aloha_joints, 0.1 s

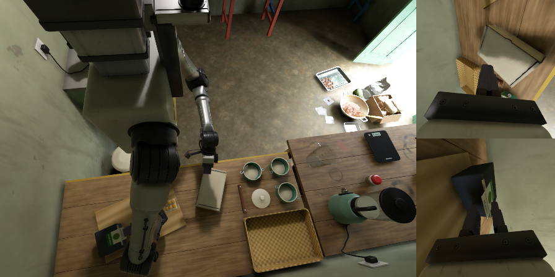R joints -24 43 -65 75 48 -88 -65, -223 -395 91, -92 -30 -25, -24 -8 97, 24. L joints 23 13 -87 103 -145 47 -106, 197 -159 223, -11 -70 -71, 11 70 -71, 0. Torso joints 653. Base. Camera 140 -373 1192, 8 37 -93, 99 -11 4
[0.398, 0.224, -1.515, 1.790, -2.537, 0.823, -1.849, 0.00, -0.424, 0.745, -1.135, 1.301, 0.846, -1.528, -1.132, 0.26, 0.653, 0.000, 0.000, 0.000]

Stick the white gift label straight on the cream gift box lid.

[0.398, 0.224, -1.515, 1.789, -2.537, 0.822, -1.849, 0.00, -0.442, 0.741, -1.143, 1.278, 0.832, -1.491, -1.138, 0.26, 0.653, 0.000, 0.000, 0.000]
